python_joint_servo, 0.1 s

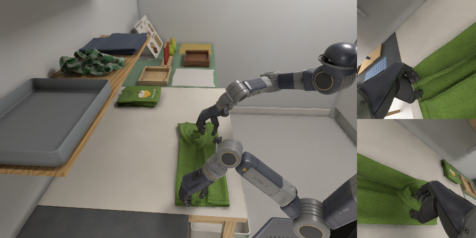R joints 56 64 -85 107 36 -85 60, 503 -231 861, -6 1 -100, 96 -26 -6, 31, tips 15 24 124, 21 70 125, 4 70 125, -13 71 121, -28 72 109. L joints -16 31 -3 88 -10 -90 20, 548 77 824, -9 0 -100, -99 -5 9, 24, tips 15 -27 124, 21 -67 126, 4 -66 125, -12 -67 122, -28 -69 109. Torso joints 522. Base. Camera 545 588 1505, 9 -81 -57, -100 -9 -2
right.servo_j([0.982, 1.109, -1.487, 1.864, 0.628, -1.482, 1.052])
right.gripper.move(0.031)
right.move_thumb(0.015, 0.024, 0.124)
right.move_index(0.021, 0.070, 0.125)
right.move_middle(0.004, 0.070, 0.125)
right.move_ring(-0.013, 0.071, 0.121)
right.move_little(-0.028, 0.072, 0.109)
left.servo_j([-0.278, 0.547, -0.058, 1.543, -0.173, -1.565, 0.341])
left.gripper.move(0.024)
left.move_thumb(0.015, -0.027, 0.124)
left.move_index(0.021, -0.067, 0.126)
left.move_middle(0.004, -0.066, 0.125)
left.move_ring(-0.012, -0.067, 0.122)
left.move_little(-0.028, -0.069, 0.109)
torso.move(0.522)
base.move(0.000, 0.000, 0.000)

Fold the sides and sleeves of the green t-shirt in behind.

right.servo_j([0.978, 1.120, -1.472, 1.819, 0.653, -1.415, 0.971])
right.gripper.move(0.033)
right.move_thumb(0.015, 0.023, 0.124)
right.move_index(0.021, 0.071, 0.125)
right.move_ring(-0.013, 0.072, 0.121)
right.move_little(-0.028, 0.073, 0.109)
left.servo_j([-0.278, 0.553, -0.058, 1.536, -0.174, -1.562, 0.341])
left.move_thumb(0.015, -0.027, 0.125)
left.move_index(0.021, -0.066, 0.126)
left.move_middle(0.004, -0.067, 0.125)
